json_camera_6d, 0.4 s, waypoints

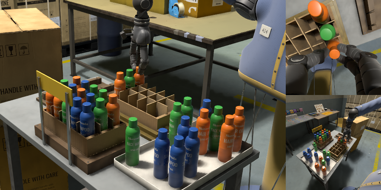R -13 -109 1564, -5 91 42, -31 -41 86, 16, tips 0 -20 176, 15 18 178, -15 18 178. Base. Camera 706, 3 -91 -40
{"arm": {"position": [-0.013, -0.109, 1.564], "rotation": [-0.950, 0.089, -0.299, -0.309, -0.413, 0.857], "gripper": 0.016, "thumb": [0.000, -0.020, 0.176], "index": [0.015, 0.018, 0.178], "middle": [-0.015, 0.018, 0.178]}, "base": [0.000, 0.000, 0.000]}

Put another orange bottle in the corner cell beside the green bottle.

{"arm": {"position": [-0.013, -0.118, 1.560], "rotation": [-0.950, 0.089, -0.299, -0.308, -0.413, 0.857], "gripper": 0.028, "thumb": [0.000, -0.027, 0.177], "index": [0.015, 0.025, 0.179], "middle": [-0.015, 0.025, 0.178]}, "base": [0.000, 0.000, 0.001]}
